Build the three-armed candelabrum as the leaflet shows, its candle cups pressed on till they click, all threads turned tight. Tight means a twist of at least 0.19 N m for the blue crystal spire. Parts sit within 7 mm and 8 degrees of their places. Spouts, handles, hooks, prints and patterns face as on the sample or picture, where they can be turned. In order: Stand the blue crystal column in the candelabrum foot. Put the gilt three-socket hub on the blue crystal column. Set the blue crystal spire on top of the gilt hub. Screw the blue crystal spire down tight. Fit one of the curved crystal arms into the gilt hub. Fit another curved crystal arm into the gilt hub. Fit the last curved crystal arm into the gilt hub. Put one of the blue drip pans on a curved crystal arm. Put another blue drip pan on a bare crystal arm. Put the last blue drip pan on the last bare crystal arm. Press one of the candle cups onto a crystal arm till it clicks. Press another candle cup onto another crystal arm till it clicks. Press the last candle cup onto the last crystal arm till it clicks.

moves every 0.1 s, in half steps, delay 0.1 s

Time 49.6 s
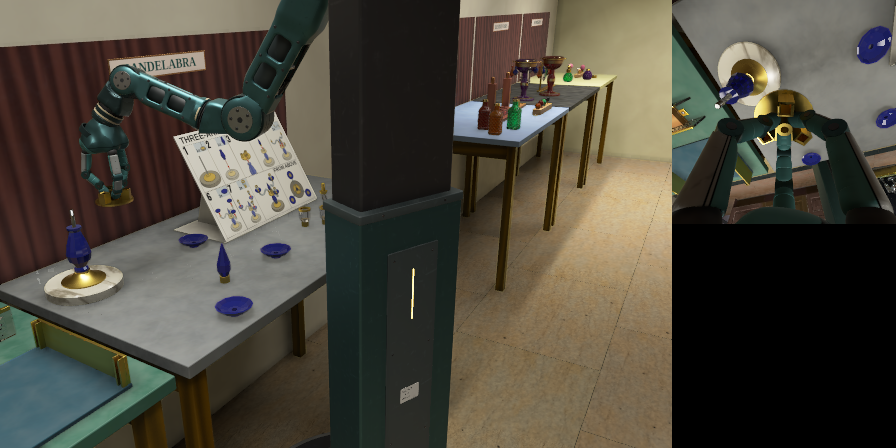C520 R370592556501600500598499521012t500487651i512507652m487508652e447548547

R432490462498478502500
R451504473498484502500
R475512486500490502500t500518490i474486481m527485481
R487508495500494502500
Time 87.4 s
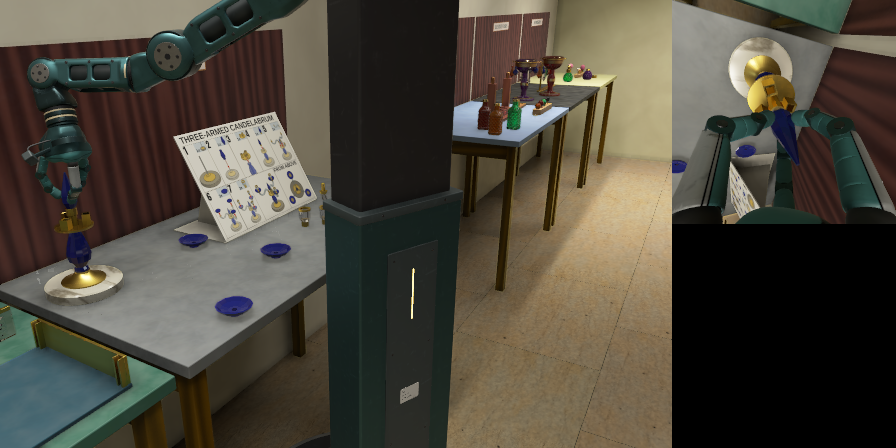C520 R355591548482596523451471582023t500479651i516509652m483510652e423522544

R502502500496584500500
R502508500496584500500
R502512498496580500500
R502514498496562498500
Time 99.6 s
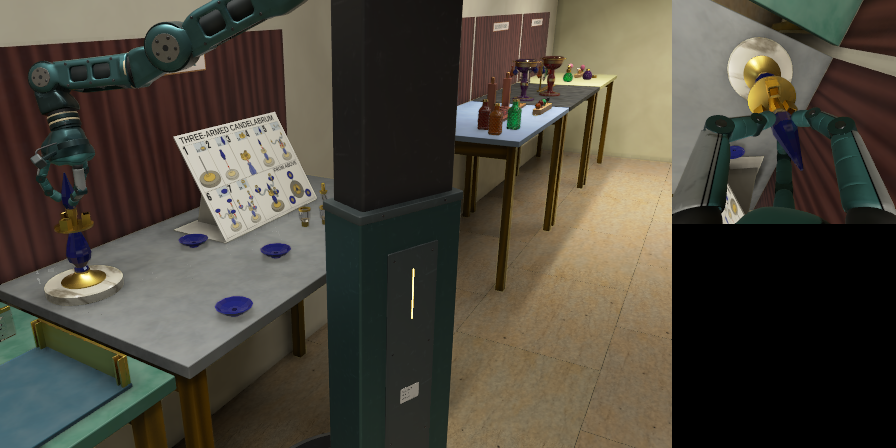C520 R356593548478595520437470572023t500480650i516509651m483510651e420517544

R496520500494558503500
R496520500496558500500
R494520499496560500500
R494520499496558500500
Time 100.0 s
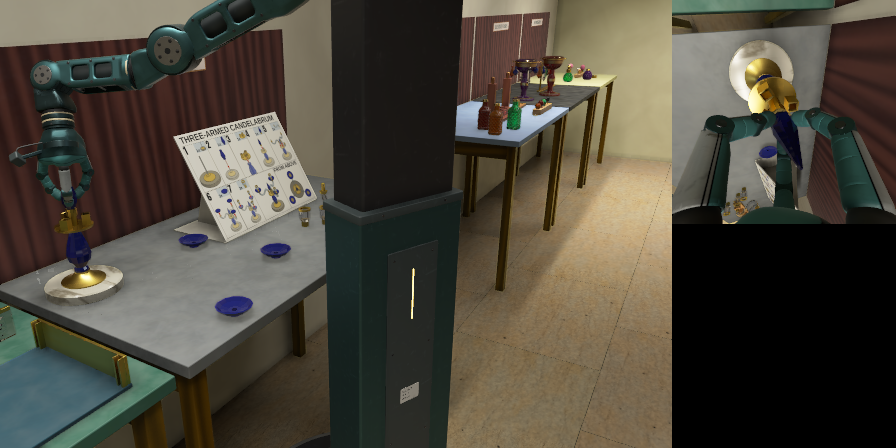C520 R355593548488596525472472592023t500480650i516509651m483510650e421518544

R496520500496548500500
R496520500498536500500
R496520498500520500500
hold
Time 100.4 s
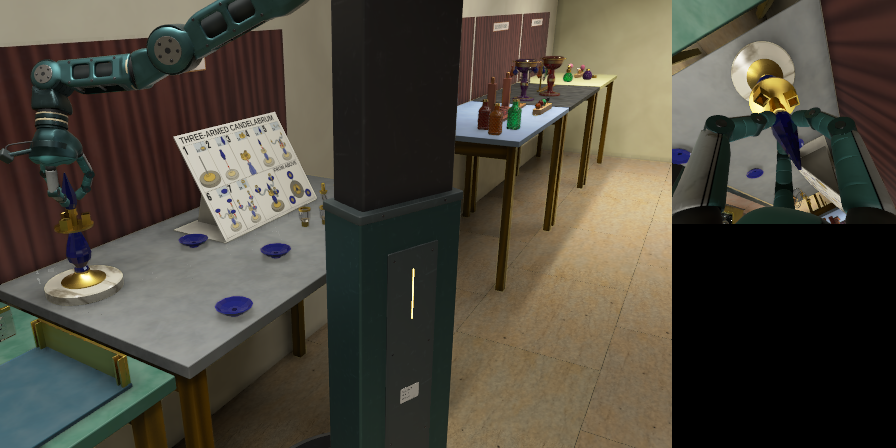C520 R355593548496596526501474597023t500480650i516509651m483510650e421519544

hold
R498520500498512500500
R496520500498524500500
R496520500498540500500
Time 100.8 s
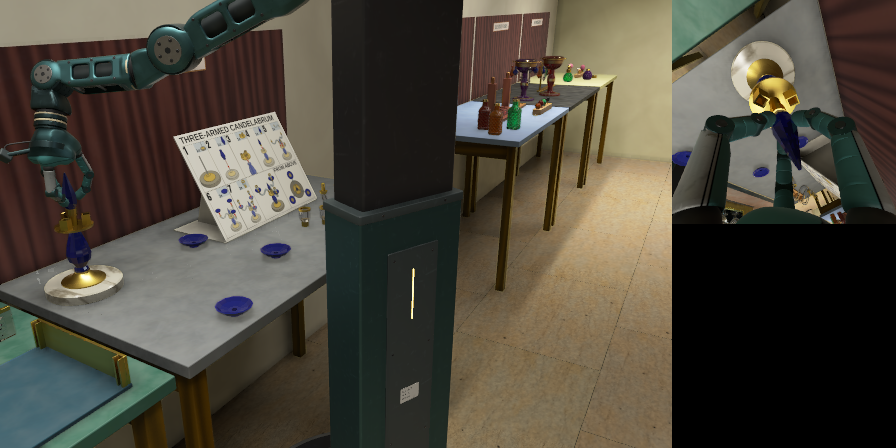C520 R355593548498597526507475596023t500480650i516509651m483510650e421519545

R496520500498552500500
R494520501498560498500
R494520501498560498500
R494520501498560498500
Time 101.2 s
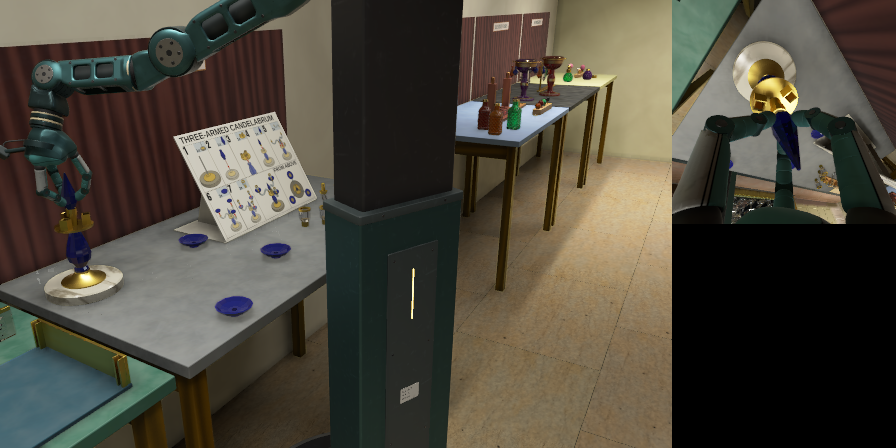C520 R355593548508597523541476588023t500480650i516509651m483510650e421519545

R494520503498560500500
R494520503500560498500
R494520503500558498500
R494520501500556498500
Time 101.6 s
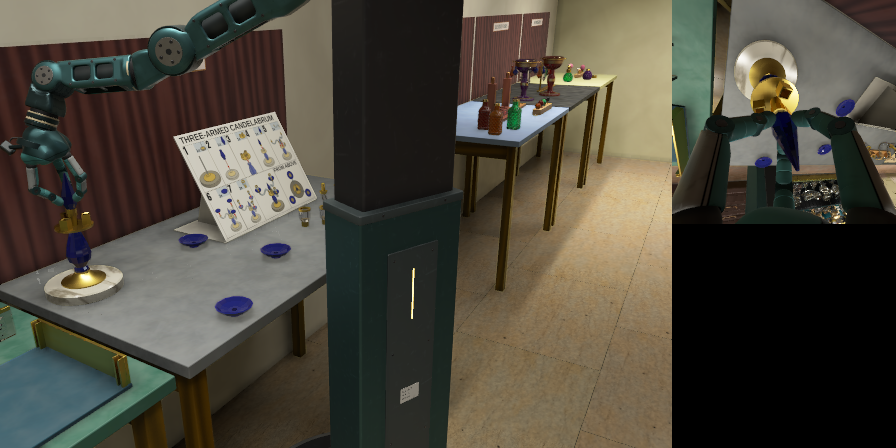C520 R355593548518597517573476564023t500480650i516509651m483510650e421518544

R496520500498550500500
R496520500500532500500
hold
hold
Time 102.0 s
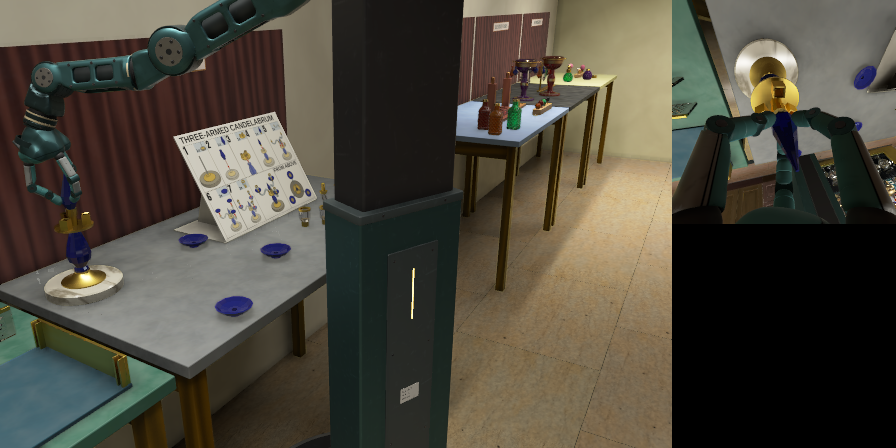C520 R355593548522597511588476541023t500480650i516509651m483510650e421519544

hold
R496512500t500516493i478487487m522488488
R496506500t500501500i499500500m501500500
R496504500t500499500i501500500m500500501
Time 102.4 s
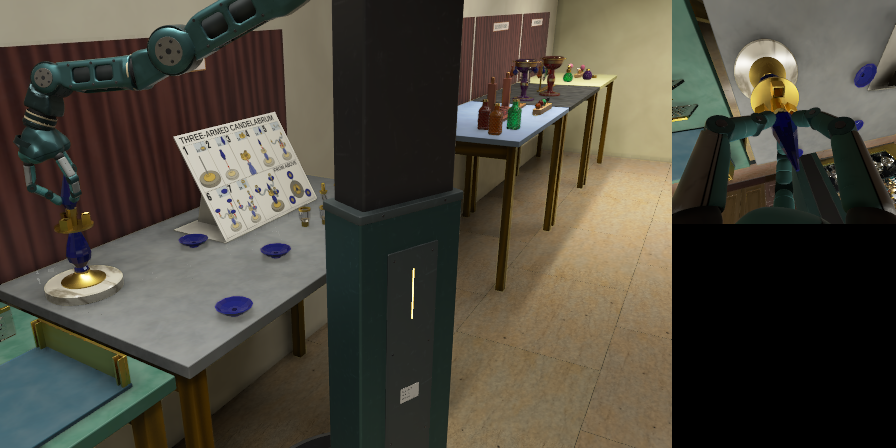C520 R355593548522597511588476541024t500480650i517510651m482510651e422520544

Rt500499500m500500499
Rt500498499i501500499m500500499
R498504500500492500500m500500499
R500500500500458502500
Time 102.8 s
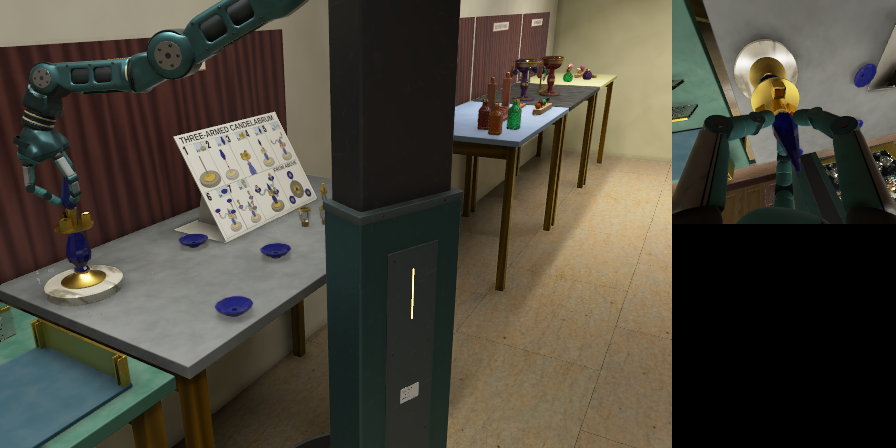C520 R355593548522597511588475541029t500478650i519511651m480512651e422520544

R502498498502420504500t500501500
R504498498502398504500m501499500
R504496498502392502500
R504494500504390502500
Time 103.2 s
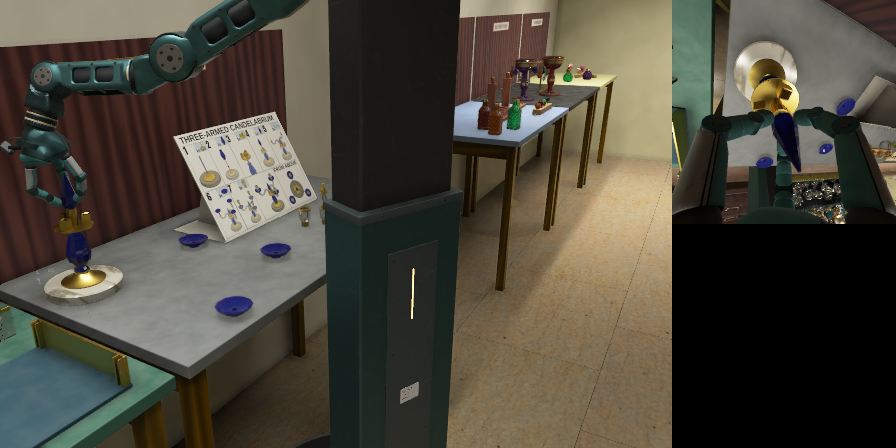C520 R355593548511597522553476581029t500478650i519511651m479512651e423522544

R504494502504390504500m502499499
R504496502504392504500t500501500
R504498504504392502500
R504498504506392499500
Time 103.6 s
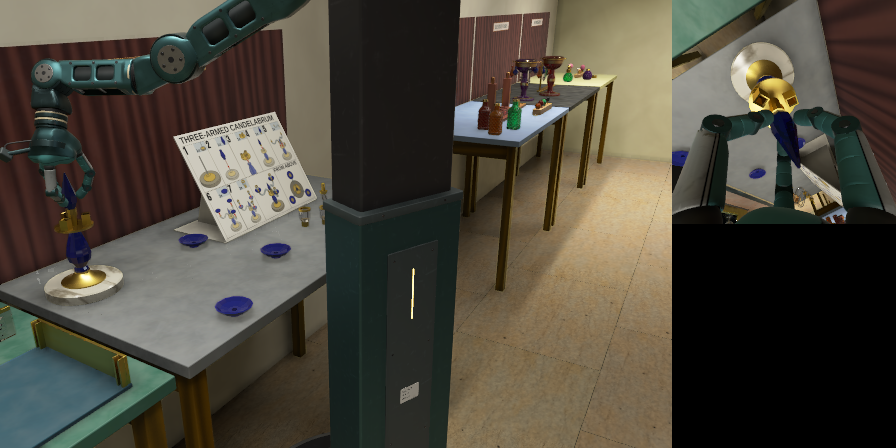C520 R355592548489596525482473595029t500477650i519511651m479512651e423522544

R502498504508392499500t500502499m503499499
R503498506508392499500t500503499
R503498506506400499500
R500498504504436500500
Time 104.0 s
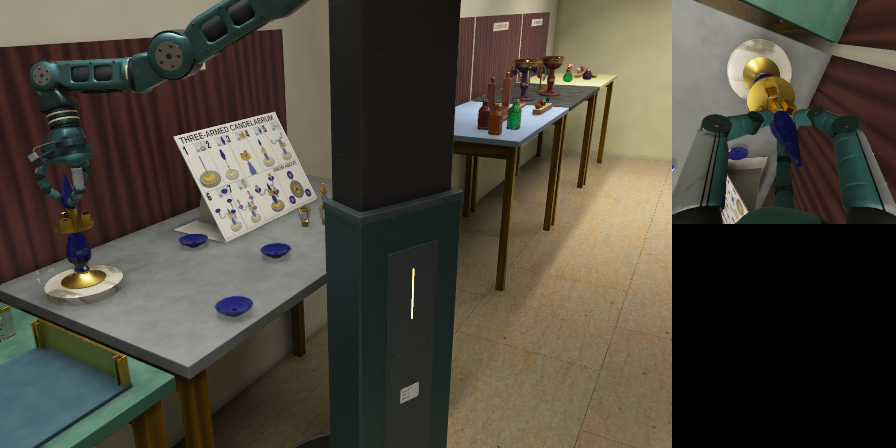C520 R356592548473595514422469555029t500477650i519511651m480512651e422521544

Rt500504499
R498500502502496500500
hold
Rt500504498m503498499
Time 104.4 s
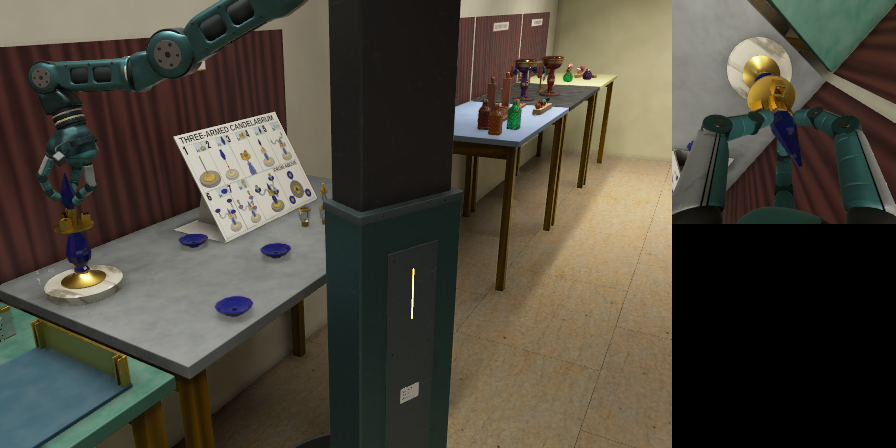C520 R356592548471595510413469538029t500478650i519511651m480512651e422520544

Rt500497502i501501502m499501501
R498496504t500496502i499500502m498501501
R498496504502502500500t500496502i498499501m498501501
R500500502i496498500m498501501
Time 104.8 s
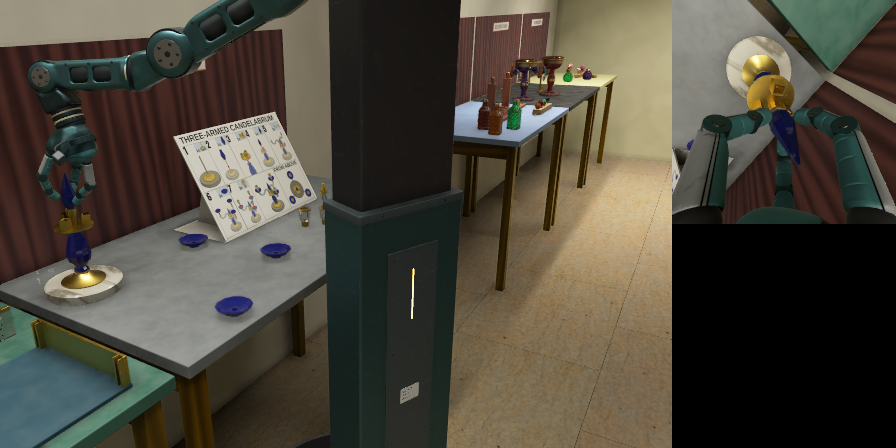C520 R355592548471595510413469538032t500474652i519511652m479512652e422520544

Ri496498500
R502500500t500506498i493496497m507496497
R502500500500502500500t500515494i483490490m518489491
Rt500517493i480489487m520488489
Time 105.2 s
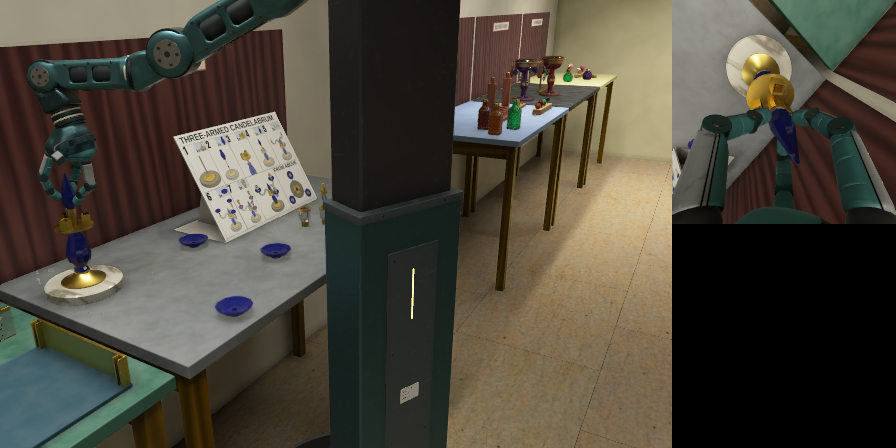C520 R355592548471595511413469539026t500476652i517510652m482510651e422520544

R502502500500504500500t500516493i478487486m518490490
R502508500500510500500t500519491i475485483m522488487
R502512500500516500500t500522489i471483479m525486484
R500516500498526500500t500525487i467481475m529484480
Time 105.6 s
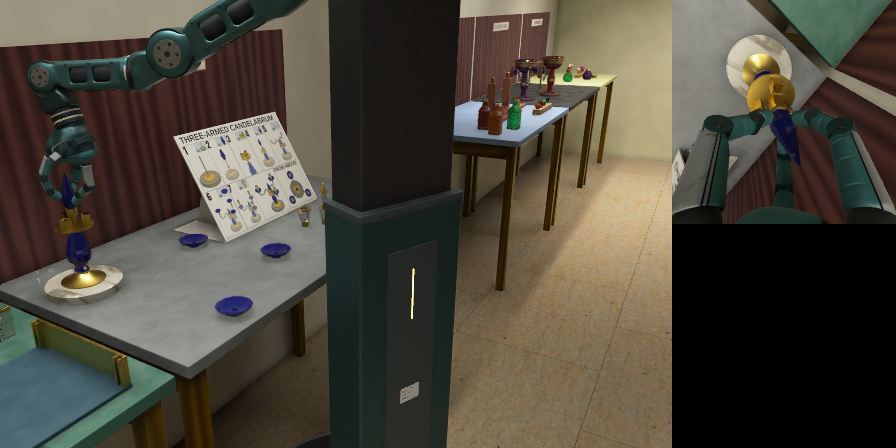C520 R356592548471595513416469544024t500477651i516509652m483510650e422520544

R500522500498536498500t500527485i464479470m532482476
R500522498496546498500t500530482i462478465m535480472
R500520498496554500500m535481472
R498520498496558500500t500529483m535481472
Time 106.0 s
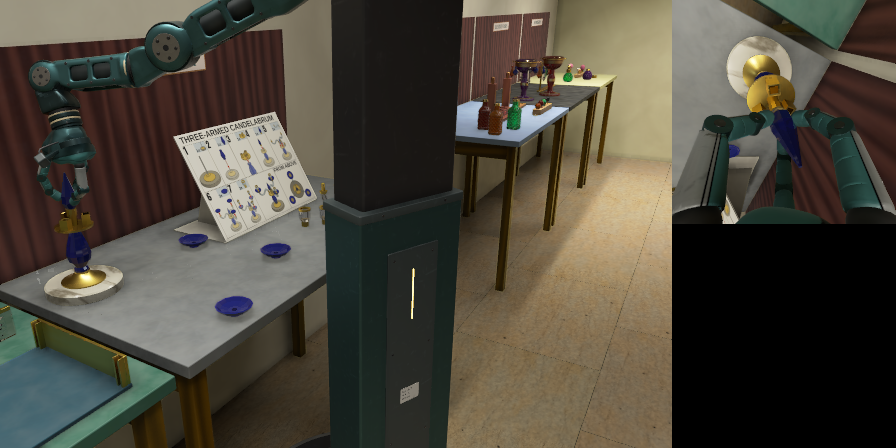C520 R356592548476595519433470568023t500478650i516509651m483510649e421519544

R498520498496558498500t500530482i462478467
R498520498496560498500
R498520498496560498500
R498520498496560498500
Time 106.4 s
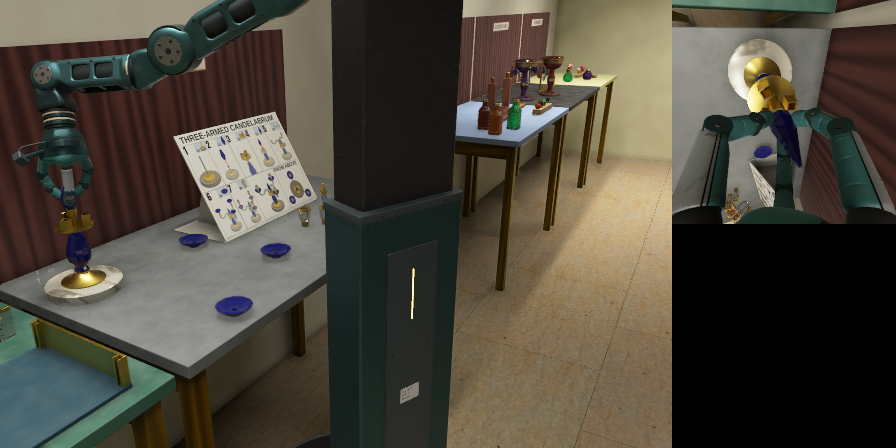C520 R356593548486596525467472590023t500478650i516509651m483510649e422520544

R496518498496556498500
R496518498498544498500
R498518498498530498500
R498518498498522500500
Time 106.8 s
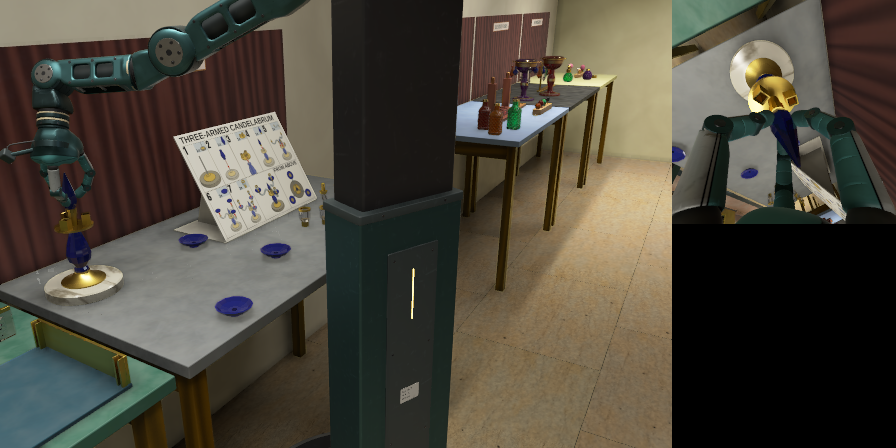C520 R356593548494596527496473596023t500478650i516509651m483510649e422520544

R498518498498520500500
R498518498500520498500
R496518498498522498500
R496518498498534498500
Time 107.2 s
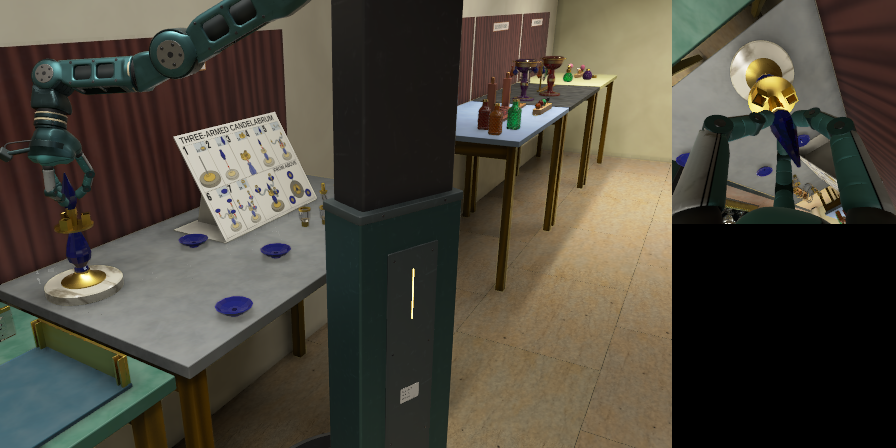C520 R356593548498596527511474596023t500478650i516509651m483510649e422520544

R496518498498548498500
R494518499498556498500
R494518499496552498500
R496518498498534500500
